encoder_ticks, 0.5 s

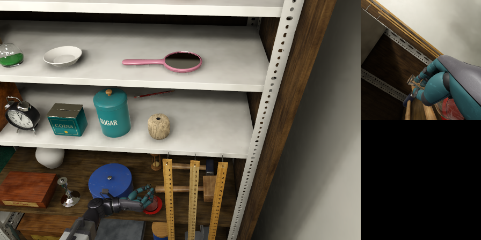R joints 49 74 36 82 72 20, 290 -587 127, 13 -99 6, -99 -14 -2, 10, tips 15 35 122, 24 60 122, 6 59 122, -8 28 64, -17 31 56. Torso joints 711. Camera -321 -241 1129, 57 -49 -66, -65 -76 0
2606,2894,36,2983,2863,2278,10,15,35,122,24,60,122,6,59,122,-8,28,64,-17,31,56,711

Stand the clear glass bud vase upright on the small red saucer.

2606,2894,36,2984,2863,2277,29,15,25,122,24,71,123,6,69,122,-8,29,71,-18,32,61,711
